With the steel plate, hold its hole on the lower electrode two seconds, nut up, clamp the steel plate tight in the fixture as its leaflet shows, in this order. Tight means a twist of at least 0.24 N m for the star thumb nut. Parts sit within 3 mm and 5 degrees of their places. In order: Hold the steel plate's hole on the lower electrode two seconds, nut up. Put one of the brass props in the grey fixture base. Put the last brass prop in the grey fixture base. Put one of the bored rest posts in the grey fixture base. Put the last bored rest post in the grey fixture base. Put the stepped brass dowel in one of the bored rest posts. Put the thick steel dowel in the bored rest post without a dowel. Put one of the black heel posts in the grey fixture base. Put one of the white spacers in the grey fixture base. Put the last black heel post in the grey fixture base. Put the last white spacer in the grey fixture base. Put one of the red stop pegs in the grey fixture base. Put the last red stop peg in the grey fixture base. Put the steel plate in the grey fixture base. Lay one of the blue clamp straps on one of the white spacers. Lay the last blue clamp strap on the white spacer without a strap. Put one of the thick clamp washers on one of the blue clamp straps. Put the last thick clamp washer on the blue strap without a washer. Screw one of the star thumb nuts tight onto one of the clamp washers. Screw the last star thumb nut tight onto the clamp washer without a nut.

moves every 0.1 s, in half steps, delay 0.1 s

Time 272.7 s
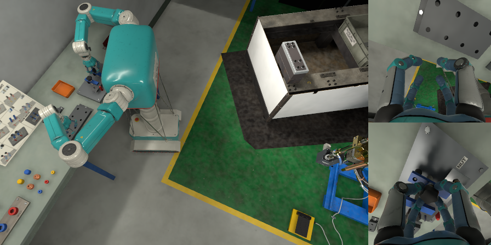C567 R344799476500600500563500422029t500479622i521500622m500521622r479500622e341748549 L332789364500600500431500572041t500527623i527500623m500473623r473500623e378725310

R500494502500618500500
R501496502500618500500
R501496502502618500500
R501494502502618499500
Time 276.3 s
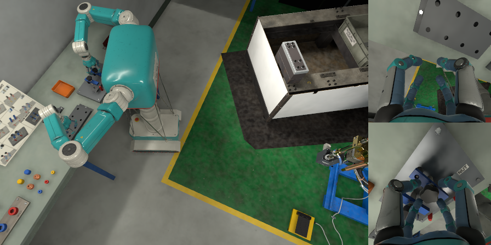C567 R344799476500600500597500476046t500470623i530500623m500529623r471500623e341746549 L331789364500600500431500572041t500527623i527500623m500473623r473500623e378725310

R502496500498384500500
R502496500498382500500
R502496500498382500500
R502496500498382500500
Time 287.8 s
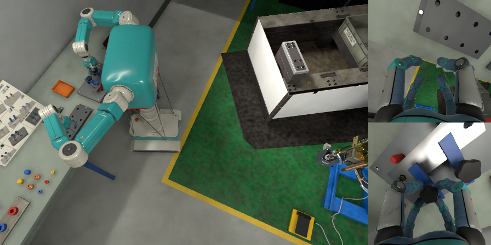C567 R344800477500600500404500528039t500473622i526500623m500526622r474500622e342755548 L331789364500600500431500572041t500527623i527500623m500473623r473500623e378725310

Rt500498501m500503501r497500501
hold
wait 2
R502494500
R502492500
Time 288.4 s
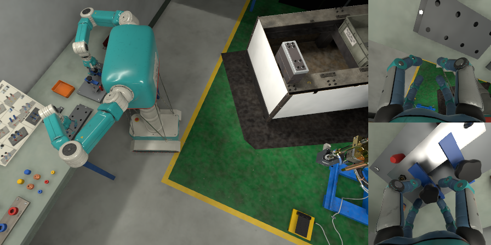C567 R344799477500600500404500528047t500470623i530500623m500530623r470500623e342755548 L331789364500600500431500572041t500527623i527500623m500473623r473500623e378725310

R500482500
R500466500500498500500
R500458500500484500500t500492500i508500500m500508500r492500500
R501458502500460500500t500483500i517500500m500517500r484500500e493448504
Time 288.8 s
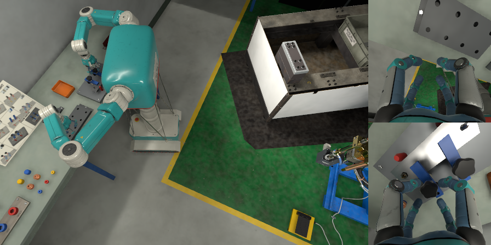C567 R344794477500600500403500523049t500468623i531500623m500531623r469500623e342752548 L331789364500600500431500572041t500527623i527500623m500473623r473500623e378725310

R500458508500438500500e497444514
R498452516500420500500e502456517
R498452528498410500500 L502498500
R495458540498406500500
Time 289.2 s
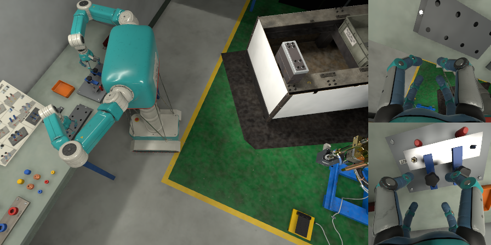C567 R343783481500600499409500459080t500453623i546500623m500546623r454500623e342742552 L331789364500600500431500572041t500527623i527500623m500473623r473500623e378725310

R493468548500404500500
R494478552500402500500
R494484554500404500500
R491490557500404500500
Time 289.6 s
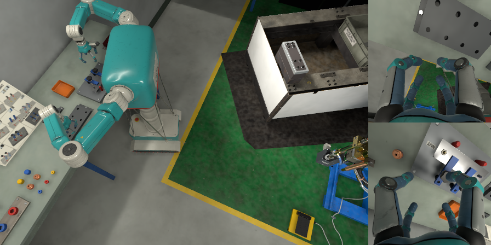C567 R341779493500600500460500408080t500453623i547500623m500546623r454500623e348740562 L331789364500600500431500572041t500527623i527500623m500473623r473500623e378725310

R491496557500402500500
R493498558500402500500
R493496556500404500500
R491496555500406500500
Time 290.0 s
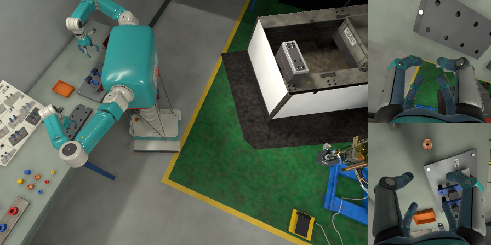C567 R339779504500600500523500403080t500453623i547500623m500547623r454500623e357740573 L331789364500600500431500572041t500527623i527500623m500473623r473500623e378725310

R492496550500416500500
R495498540500432500500
R498498526500452500500
R500496510
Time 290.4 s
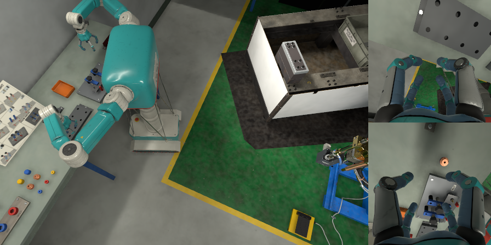C567 R338779514500600500570500428080t500453623i547500623m500547623r454500623e363740579 L332789364500600500431500572041t500527623i527500623m500473623r473500623e378725310

R500496502500496502500
hold
R502496500500500500500
hold
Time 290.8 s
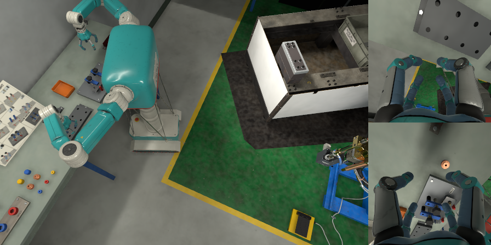C567 R338779514500600500570500429080t500453623i547500623m500547623r454500623e364740580 L332789364500600500431500572041t500527623i527500623m500473623r473500623e378725310

hold
hold
hold
hold
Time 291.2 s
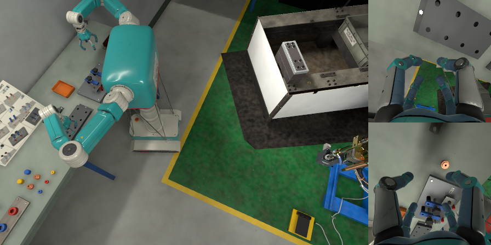C567 R338779514500600500570500429080t500453623i547500623m500547623r454500623e364740580 L332789364500600500431500572041t500527623i527500623m500473623r473500623e378725310

hold
hold
hold
hold
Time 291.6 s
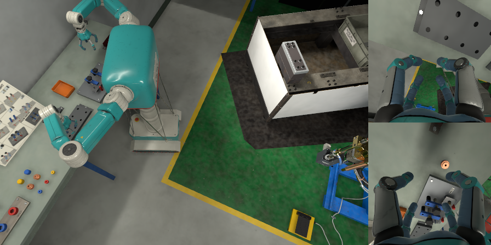C567 R338779514500600500570500429080t500453623i547500623m500547623r454500623e364740580 L332789364500600500431500572041t500527623i527500623m500473623r473500623e378725310

hold
hold
hold
hold
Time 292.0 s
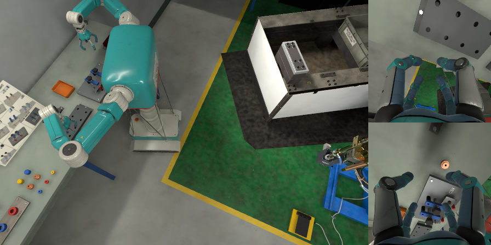C567 R338779514500600500570500429080t500453623i547500623m500547623r454500623e364740580 L332789364500600500431500572041t500527623i527500623m500473623r473500623e378725310

done
